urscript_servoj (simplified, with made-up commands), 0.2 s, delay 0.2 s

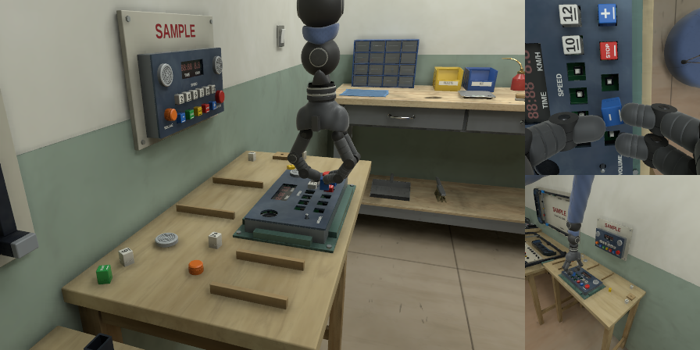R joints -5 125 -57 129 -22 2 11, 268 -675 92, -2 6 -100, -15 99 6, 11, tips 0 -18 159, 15 17 160, -15 14 159. Torso joints 813. Base. Camera 1023 -329 404, -78 -53 -34, -55 83 -2
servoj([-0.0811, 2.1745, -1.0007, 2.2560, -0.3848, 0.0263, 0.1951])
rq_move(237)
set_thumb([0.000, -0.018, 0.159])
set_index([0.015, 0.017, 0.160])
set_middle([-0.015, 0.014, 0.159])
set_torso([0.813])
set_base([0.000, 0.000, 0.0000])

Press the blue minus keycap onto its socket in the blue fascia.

servoj([-0.1256, 2.1023, -0.8437, 2.2135, -0.4841, 0.0264, 0.3297])
rq_move(255)
set_thumb([0.000, -0.015, 0.157])
set_index([0.015, 0.013, 0.159])
set_base([0.000, 0.000, -0.0003])
